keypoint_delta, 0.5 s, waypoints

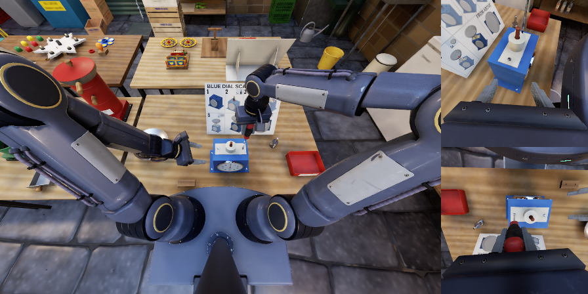R 108 482 330, 0 100 0, -99 0 -11, 29. L -89 603 285, 67 72 21, 30 0 -96, 72. Base. Head 0 62. Camera 789, 0 88 47, 100 0 0

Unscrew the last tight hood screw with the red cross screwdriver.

R501503500457501512542501485 L500500500 B500500500 E500500
